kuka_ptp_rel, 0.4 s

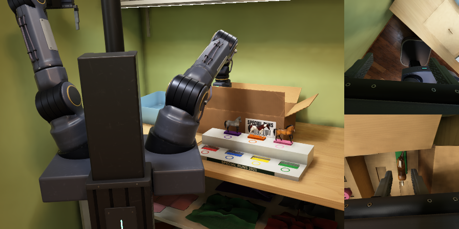R joints 23 60 10 46 -30 72 -66, 621 -415 93, -1 0 -100, 83 -55 -1, 36. L joints -12 19 1 50 -22 113 5, 457 264 504, 0 0 -100, 0 -100 0, 110. Torso joints 565. Base. Camera -997 -123 565, 95 -3 -30, -4 -100 -4

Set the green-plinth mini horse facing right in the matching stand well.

R: PTP_REL {A1 0.59, A2 2.08, A3 -0.42, A4 0.27, A5 -0.20, A6 -2.49, A7 0.16}
